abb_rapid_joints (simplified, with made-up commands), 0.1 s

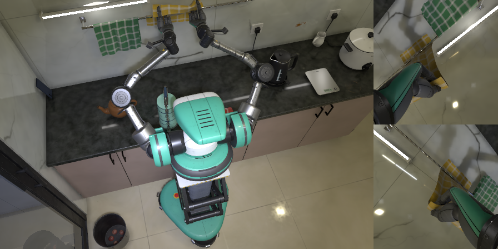R joints 133 38 -84 94 45 -68 -117, 580 -138 1570, 79 0 62, 62 0 -79, 0, tips 15 42 125, 21 52 126, 5 50 125, -10 43 56, -22 42 51. L joints 139 26 -92 88 46 -69 -108, 579 59 1571, 78 0 62, -62 0 78, 0, tips 14 -41 125, 21 -50 126, 6 -48 126, -10 -43 56, -22 -42 51. Torso joints 299. Base. Camera -648 232 2518, 50 -13 -85, -25 -97 -1
T_ROB_R: MoveAbsJ [132.7,38.1,-84.1,94.3,45.3,-67.8,-116.8], v10, fine, tool0;
T_ROB_R: g_MoveTo 0.0;
T_ROB_R: Set_thumb [14.8,42.0,124.7];
T_ROB_R: Set_index [21.0,52.3,126.2];
T_ROB_R: Set_middle [4.8,50.2,125.3];
T_ROB_R: Set_ring [-9.8,42.9,55.8];
T_ROB_R: Set_little [-21.9,41.6,50.6];
T_ROB_L: MoveAbsJ [138.7,25.8,-91.7,88.2,46.3,-68.7,-108.4], v10, fine, tool0;
T_ROB_L: g_MoveTo 0.0;
T_ROB_L: Set_thumb [14.1,-40.5,125.0];
T_ROB_L: Set_index [20.9,-50.3,125.6];
T_ROB_L: Set_middle [6.1,-47.9,126.2];
T_ROB_L: Set_ring [-10.0,-43.0,55.9];
T_ROB_L: Set_little [-21.7,-41.8,50.9];
Set_torso [298.8];
Set_base [0.0,0.0,0.0];

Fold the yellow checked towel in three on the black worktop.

T_ROB_R: MoveAbsJ [132.8,38.0,-84.0,94.1,45.3,-67.8,-116.9], v20, fine, tool0;
T_ROB_R: Set_thumb [18.3,71.5,110.4];
T_ROB_R: Set_index [19.3,35.6,119.0];
T_ROB_R: Set_middle [4.5,36.8,117.4];
T_ROB_R: Set_ring [-9.9,43.1,55.7];
T_ROB_R: Set_little [-21.5,41.6,50.5];
T_ROB_L: MoveAbsJ [138.8,25.9,-91.6,88.0,46.4,-68.7,-108.5], v30, fine, tool0;
T_ROB_L: g_MoveTo 0.3;
T_ROB_L: Set_thumb [18.3,-71.2,110.5];
T_ROB_L: Set_index [18.9,-34.0,118.6];
T_ROB_L: Set_middle [4.6,-33.6,116.9];
T_ROB_L: Set_ring [-10.1,-43.3,55.7];
T_ROB_L: Set_little [-21.4,-41.7,50.9];
Set_base [-0.1,-0.1,0.0];
